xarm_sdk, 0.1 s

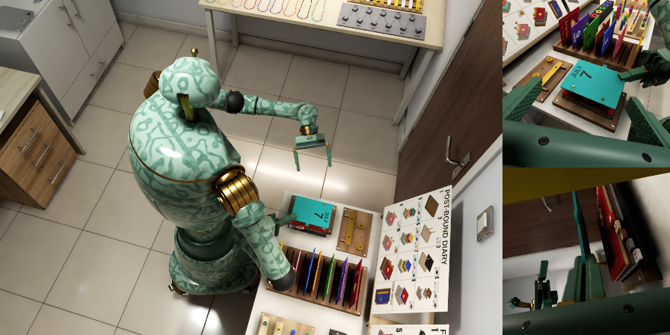R 280 -257 79, 99 -13 -5, -6 -5 -100, 3. L 433 -167 200, -38 -81 -45, -85 49 -18, 110. Base. Camera -187 -711 1521, 27 44 -86, 84 -55 -2
right.set_servo_cartesian([279.6, -256.5, 78.9, -93.0, -3.2, -97.1])
right.set_gripper_position(20)
left.set_servo_cartesian([433.3, -167.0, 200.2, -158.2, -61.2, -139.4])
left.set_gripper_position(850)
base.move(0.0, 0.0, 0.0)

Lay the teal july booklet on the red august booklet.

right.set_servo_cartesian([279.9, -256.7, 73.6, -93.2, -4.2, -96.6])
right.set_gripper_position(0)
left.set_servo_cartesian([433.2, -167.1, 200.2, -158.3, -61.2, -139.4])
base.move(-0.1, 0.0, 0.0)
